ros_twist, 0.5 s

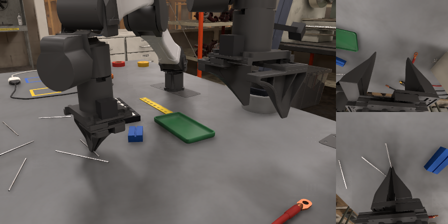R 467 -54 12, 0 0 -100, -100 1 0, 2. L 256 172 108, 3 2 -100, 12 99 2, 75. Camera 650 419 256, -58 -74 -34, -79 62 -1

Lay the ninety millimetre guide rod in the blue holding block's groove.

right_twist: {linear: {x: -0.015, y: -0.006, z: 0.039}, angular: {x: -0.02, y: 0.02, z: -0.10}}
right_gripper: {position: 0.000}
left_twist: {linear: {x: 0.000, y: 0.000, z: 0.000}, angular: {x: 0.00, y: 0.00, z: 0.00}}
left_gripper: {position: 0.075}
